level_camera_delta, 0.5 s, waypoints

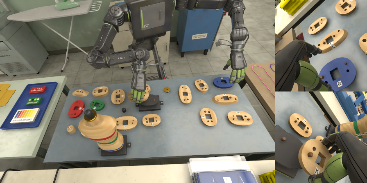R -64 627 471, -27 96 0, 1 0 -100, 77, tips 15 3 125, 21 94 126, 4 95 125, -13 89 121, -27 91 109. L 477 653 591, -1 100 0, -1 0 100, 96, tips 15 10 124, 21 -100 126, 4 -104 125, -13 -105 122, -28 -103 103. Base. Camera 738, -9 78 61, 99 11 0

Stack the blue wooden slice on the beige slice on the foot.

R557522503500500500485t501537495i499478500m500486499r501499500l500501500 L501562504500499500500t500500500i500497499m500500500l500500500 B500500500
